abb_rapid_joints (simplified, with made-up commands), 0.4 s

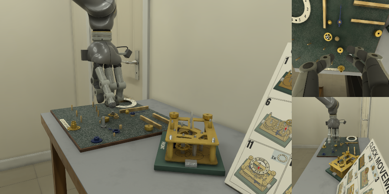R joints -77 59 -58 107 47 63 55, 498 292 90, 0 0 -100, 10 -100 0, 35, tips 0 -30 176, 30 28 178, 0 28 178, -30 124 157. Torso joints 878. Base. Camera 267 -438 267, 45 86 -22, 89 -46 1
MoveAbsJ [-77.0,59.3,-57.8,106.8,46.6,63.2,55.3], v10, fine, tool0;
g_MoveTo 34.7;
Set_thumb [0.0,-30.1,175.8];
Set_index [30.3,27.8,178.1];
Set_middle [0.0,27.8,177.9];
Set_ring [-30.3,124.2,157.5];
Set_torso [877.9];
Set_base [0.0,0.0,0.0];

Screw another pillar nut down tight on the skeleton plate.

MoveAbsJ [-76.7,59.6,-57.2,106.8,47.1,62.7,54.8], v20, fine, tool0;
g_MoveTo 34.0;
Set_thumb [0.0,-29.6,176.3];
Set_index [30.3,27.5,177.6];
Set_middle [0.0,27.5,177.8];
Set_ring [-30.3,125.0,156.9];
